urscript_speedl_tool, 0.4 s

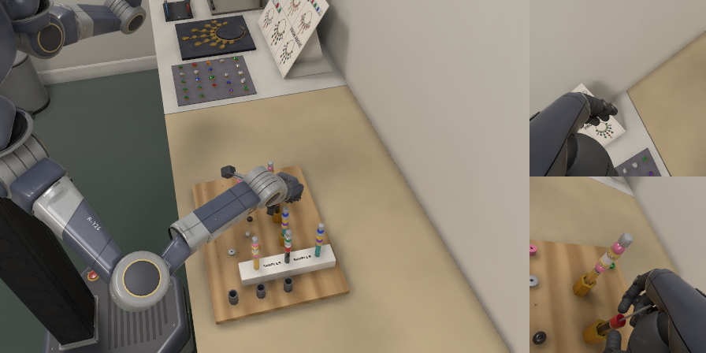R 22 886 702, -2 100 4, 48 -3 88, 12, tips 17 28 107, 17 66 108, 7 43 68, -10 42 59, -21 40 54. L -156 557 1148, 0 100 0, -97 0 -23, 96, tips 15 12 123, 21 -106 124, 4 -106 125, -13 -107 122, -28 -104 102. Base. Camera 974, -1 74 67, 100 1 0

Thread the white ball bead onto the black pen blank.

speedl(in_tool([0.003, 0.003, -0.059, 0.00, 0.00, 0.00]), a=5) # right
rq_move(224) # right
set_thumb([0.000, 0.000, 0.000]) # right
set_index([0.000, 0.000, 0.000]) # right
set_middle([0.000, 0.000, 0.006]) # right
set_ring([0.000, -0.001, 0.009]) # right
set_little([0.002, -0.005, 0.006]) # right
speedl(in_tool([0.000, 0.000, 0.000, 0.00, 0.00, 0.00]), a=5) # left
rq_move(0) # left
set_thumb([0.000, 0.000, 0.000]) # left
set_index([0.000, 0.000, 0.000]) # left
set_middle([0.000, 0.000, 0.000]) # left
set_ring([0.000, 0.000, 0.000]) # left
set_little([0.000, 0.000, 0.000]) # left
set_base([0.000, 0.000, 0.000])
